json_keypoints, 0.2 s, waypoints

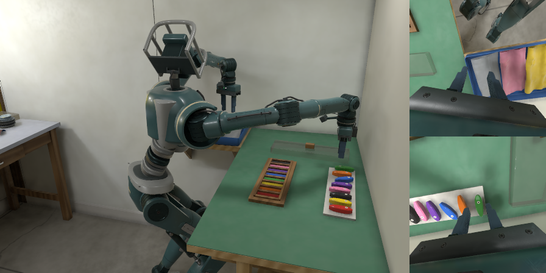R 593 -372 88, -2 1 -100, 66 76 -1, 36. L 315 88 189, 0 -1 -100, -45 89 0, 45. Base. Camera -375 -1331 658, 34 87 -36, 93 -38 -3
{"right": {"points": [595.8, -372.6, 207.6, 575.1, -392.9, 87.9, 611.6, -350.8, 87.4]}, "left": {"points": [315.0, 88.9, 308.9, 299.8, 117.2, 188.8, 329.3, 59.0, 189.1]}, "base": [0.0, 0.0, 0.000]}

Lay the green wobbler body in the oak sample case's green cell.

{"right": {"points": [609.4, -377.0, 196.6, 589.3, -397.9, 76.9, 625.9, -355.8, 76.4]}, "base": [-0.1, 0.1, 0.000]}
